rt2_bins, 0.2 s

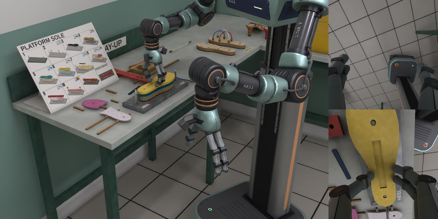R 310 -343 882, -1 2 -100, -33 94 2, 34, tips 0 -26 145, 12 26 147, -12 26 147. L 528 334 972, 0 0 -100, 0 -100 0, 126, tips 0 75 145, 12 -74 147, -12 -74 147. Base. Camera 1063 1053 1584, -44 -77 -47, -86 51 -2

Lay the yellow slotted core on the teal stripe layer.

0 128 128 123 128 128 128 215 128 128 128 128 128 128 128 128 128 128 128 128 128 128 128 0 128 128 128 128 128 128 128 128 128 128 128 128
